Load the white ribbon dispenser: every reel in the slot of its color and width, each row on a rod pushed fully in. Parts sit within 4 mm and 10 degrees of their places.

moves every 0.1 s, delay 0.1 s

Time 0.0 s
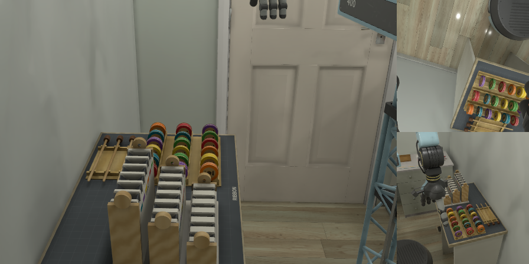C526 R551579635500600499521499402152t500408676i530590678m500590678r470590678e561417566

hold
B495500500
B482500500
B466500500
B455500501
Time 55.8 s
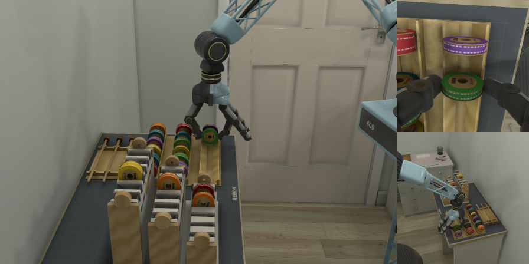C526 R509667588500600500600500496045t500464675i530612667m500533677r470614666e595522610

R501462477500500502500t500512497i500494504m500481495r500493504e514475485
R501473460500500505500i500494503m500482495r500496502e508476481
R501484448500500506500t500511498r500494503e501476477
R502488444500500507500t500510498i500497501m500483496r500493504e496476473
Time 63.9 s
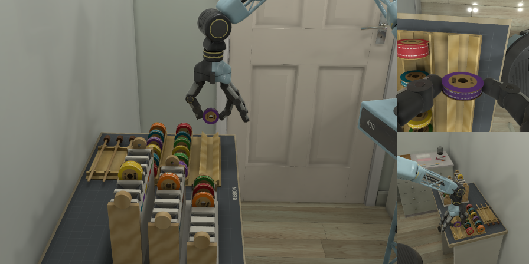C526 R510653594498600501600502496046t500464675i530606671m500533678r470606670e604516609

R501493444499500504500t500509498i500496502
R501493444499500505500i500495502m500486496r500496502
R501493443499500505500r500497501
R502492443500500505500e489482474
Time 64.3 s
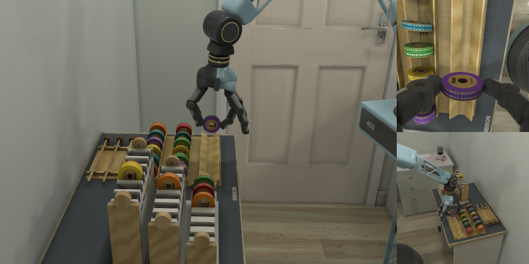C526 R510649571492600501600508496046t500464675i530599675m500533678r470597675e601507599

R501493444500500504500e487483473
R501493444499499504500
R501493444499499504500
R501493444500500505500
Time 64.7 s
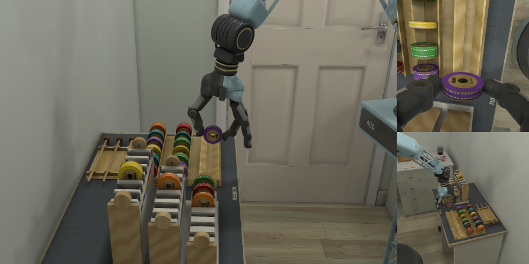C526 R511646547485599502599515496046t500464675i530595676m500533678r470595676e595499586

R500494444500500505500
R500495443499500504500e485489465
R500497444499500504500e483493467
R499498444500500505500e481494465
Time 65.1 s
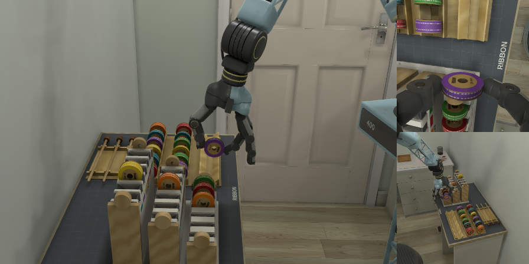C526 R511643520478597502597522496046t500464675i530595676m500533678r470595676e589492570

R499499444500499505500e481495464
R499500445500499504500
R498499446499500504500
R498499444500500505500
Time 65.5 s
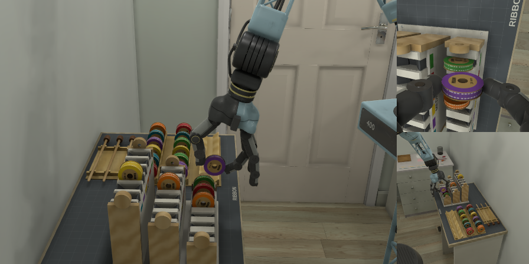C526 R510643497471596502596529496046t500464675i530595676m500533678r470595676e581490554

R499499443500500505500e479504467
R498500445500500505500e477508470
R495507457
R493516469500499502500
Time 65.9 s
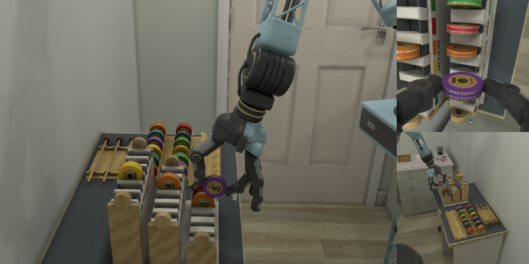C526 R509642476466594502594534496046t500464675i530595676m500533678r470595676e572492540

R492519484
R493516495
R497509500
R499503501499500501500
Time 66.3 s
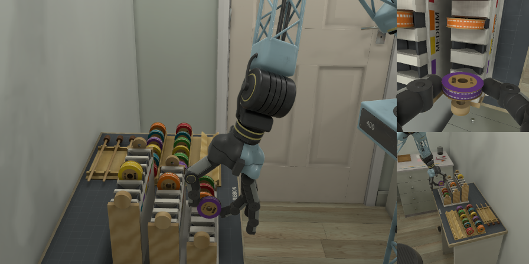C526 R506649465463593502593537496046t500464675i530595676m500533678r470595676e562498534

hold
hold
hold
hold
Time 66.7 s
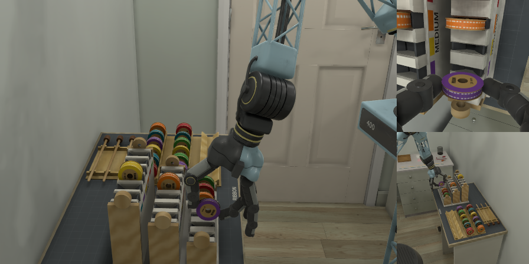C526 R506650465463593502593538496046t500464675i530595676m500533678r470595676e561498534

R499504500
R497508500
R495512500
R495513501
